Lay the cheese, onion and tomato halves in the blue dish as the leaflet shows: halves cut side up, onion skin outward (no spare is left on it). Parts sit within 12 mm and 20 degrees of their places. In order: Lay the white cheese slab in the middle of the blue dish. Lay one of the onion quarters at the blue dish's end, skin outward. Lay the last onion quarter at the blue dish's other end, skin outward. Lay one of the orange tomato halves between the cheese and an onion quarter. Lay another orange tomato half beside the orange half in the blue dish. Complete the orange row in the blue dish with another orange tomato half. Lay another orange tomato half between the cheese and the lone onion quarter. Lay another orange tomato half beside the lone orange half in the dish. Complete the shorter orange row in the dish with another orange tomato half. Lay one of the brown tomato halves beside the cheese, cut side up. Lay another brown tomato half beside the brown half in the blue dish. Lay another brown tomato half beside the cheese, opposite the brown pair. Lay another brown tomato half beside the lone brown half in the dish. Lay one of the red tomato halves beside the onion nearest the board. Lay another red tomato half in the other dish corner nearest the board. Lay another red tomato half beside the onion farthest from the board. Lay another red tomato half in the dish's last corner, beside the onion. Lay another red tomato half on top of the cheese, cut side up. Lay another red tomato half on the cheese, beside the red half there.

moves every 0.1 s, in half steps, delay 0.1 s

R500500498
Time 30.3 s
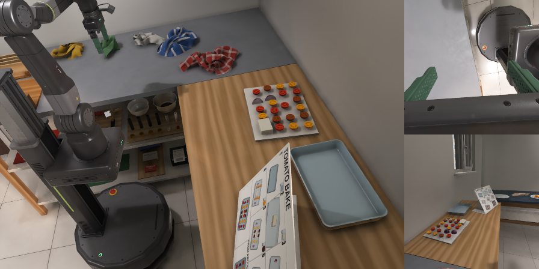C545 R372664558500600500503500400110e348587471

R500494498
R502480500e500482500
R502464500e500464500
R500454498e500456500
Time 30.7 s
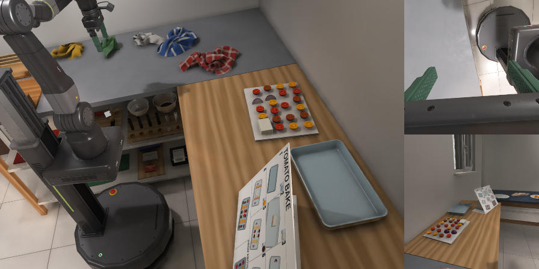C545 R372660558500600500503500400110e348586470

R500448498e500458498
R502452498e500460500
R502460498e500460500
R500470498e500460502
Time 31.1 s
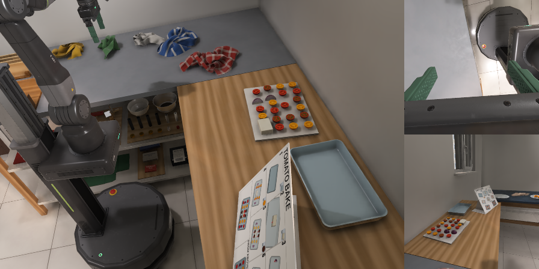C545 R372650558500600500503500400110e348577470

Re500470504
hold
R502500500
hold
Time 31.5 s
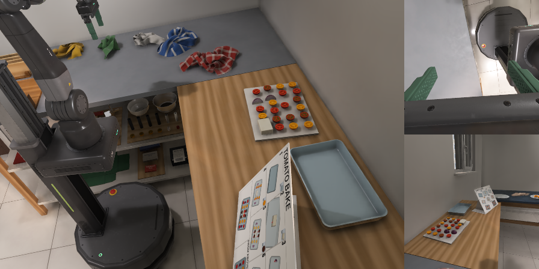C545 R372647558500600500503500400110e348570471

hold
hold
B505497498
B514490495
R506498495 B524482491
